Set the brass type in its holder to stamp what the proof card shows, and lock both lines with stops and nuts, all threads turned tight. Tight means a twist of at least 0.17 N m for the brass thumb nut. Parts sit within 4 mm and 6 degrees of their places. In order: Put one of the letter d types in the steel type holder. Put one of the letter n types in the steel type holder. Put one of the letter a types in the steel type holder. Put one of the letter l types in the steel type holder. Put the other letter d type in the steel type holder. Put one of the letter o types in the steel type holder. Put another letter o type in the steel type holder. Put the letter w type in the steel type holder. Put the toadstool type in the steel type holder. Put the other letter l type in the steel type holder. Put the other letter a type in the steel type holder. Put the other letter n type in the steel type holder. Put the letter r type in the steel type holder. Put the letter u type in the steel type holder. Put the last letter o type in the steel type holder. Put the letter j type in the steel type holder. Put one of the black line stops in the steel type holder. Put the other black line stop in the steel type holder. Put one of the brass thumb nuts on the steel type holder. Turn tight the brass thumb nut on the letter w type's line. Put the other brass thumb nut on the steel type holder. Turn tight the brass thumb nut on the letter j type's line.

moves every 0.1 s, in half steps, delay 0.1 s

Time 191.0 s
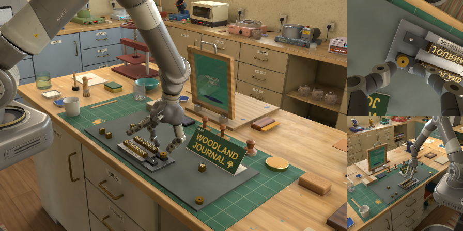C526 R492654518486599504406486530028t500473676i530625657m500524678r470625657e455508475

R500502502500424502500
R498512504500448502500
R500522500500474500500
R500532500500490500500
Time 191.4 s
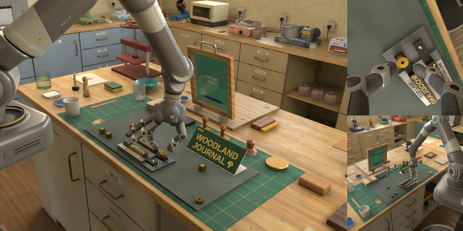C526 R492657518485599498402485489028t500473676i530625657m500524678r470625657e458511476

R500536500
R500524500
hold
hold
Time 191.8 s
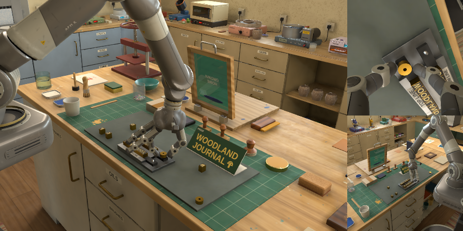C526 R492662518485599498402484488028t500473676i530625657m500524678r470625657e460515477

hold
hold
Rt500505500m500494500
R500498500500502498500
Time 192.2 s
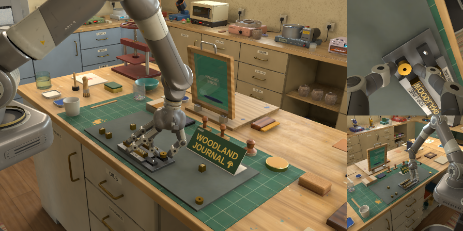C526 R492662518485599498402485488026t500474676i530625657m500524678r470625657e460514477

Rt500505500
R498500500500502500500t500502499m500498499
Rt500507497i500498502m500490496r500497503
R500500500500508500500t500512495i500494505m500482493r500493506
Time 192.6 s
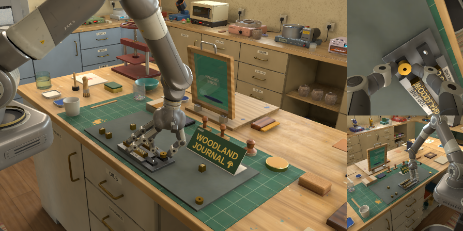C526 R492662518485599498402485489021t500476676i530625657m500520678r470624657e460514477

R500500500500536500500t500516494i500491508m500478491r500493506
R500500500500568500500i500492507r500492506
R498498500500594500500i500492506r500492506
R498498500500608500500i500492506m500478491r500492506
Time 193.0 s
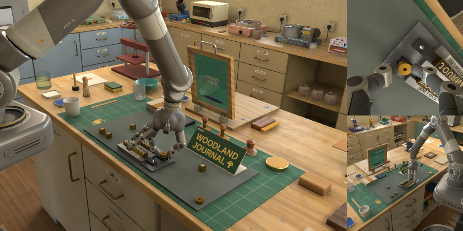C526 R492662518486599505407485535019t500477676i530615665m500519678r470615665e458512477

R498498500500614500500i500494504r500492505e475480515
R498498500500616500500i500498501r500492505
R498498500500616500500r500492505
R498500500500614500500m500479491r500492505
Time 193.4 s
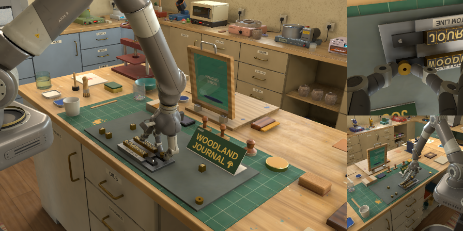C526 R492662518495599514468486594019t500477676i530604673m500519678r470606671e453508482

R498498502500614500500r500492504
R498498502500614500500
R498500502500616500500e452494567
R500498502500614498500i500505497r500496502
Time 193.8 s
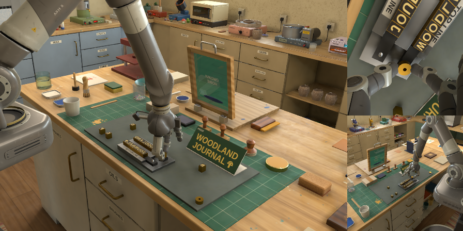C526 R492662517507599513553486584019t500477676i530603673m500519678r470598675e444506492

R500498502498608498500
R500500502500602500500
R500500502500596500500
R502498502498588498500
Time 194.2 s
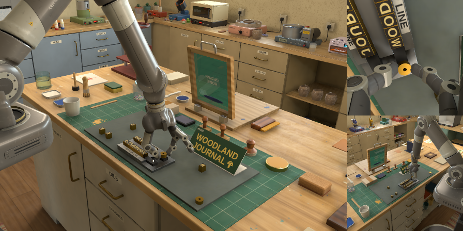C526 R492662518514599504597486521019t500477676i530608670m500519678r470595677e431509510

R502498502498560498500
R502498502500524498500
R502498500500504500500
hold
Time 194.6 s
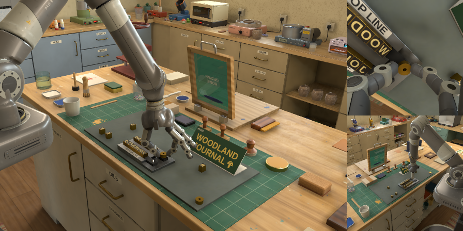C526 R492662518515599499599485494019t500477676i530608670m500519678r470594677e425512517

hold
Rt500513495m500481492
R502498500500490500500t500506498m500491497
R502496500500462500500t500499500m500501500
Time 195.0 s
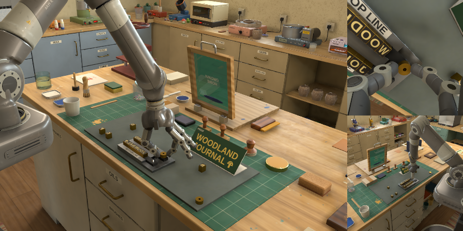C526 R492662518515599499599485496020t500476676i530608670m500519678r470594677e426512517

R502494498500432500500t500498500m500502500
R502494496500410500500t500497500m500503500
R502494498500396500500m500503500
R500496500500388502500e559484417
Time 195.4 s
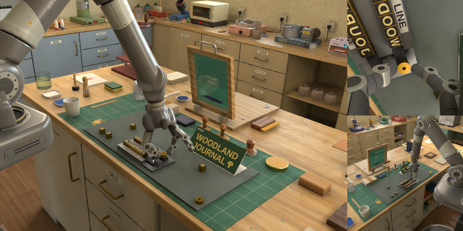C526 R492661518513599508582485555025t500473676i530608670m500522678r470594677e437506502

R500498500502386502500
R502500500502384502500t500501500i500504497m500502500r500507497
R502500498500384502500i500508494r500517491e547508441
R500500500500384502500i500511492r500517490
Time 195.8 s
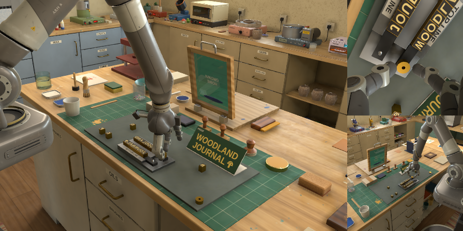C526 R492661518502599514510486599027t500473676i530609669m500524678r470601674e448506487

R500500500502384502500r500514491
R502500500502384500500i500509493r500510493e532518468
R502500500500386500500
R500502502500386500500i500505496r500506495
